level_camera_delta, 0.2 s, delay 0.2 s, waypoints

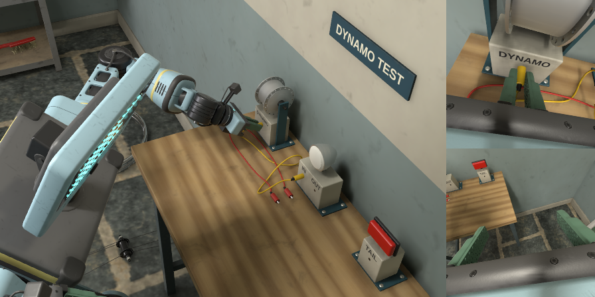R -163 699 367, 81 56 16, 27 -12 -96, 110. L 100 1008 1206, 74 57 34, 42 -1 -91, 13. Base. Camera 1067, 0 67 74, 100 0 0

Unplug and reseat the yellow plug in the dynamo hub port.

R500500500 L480499490500500500488 B500500500
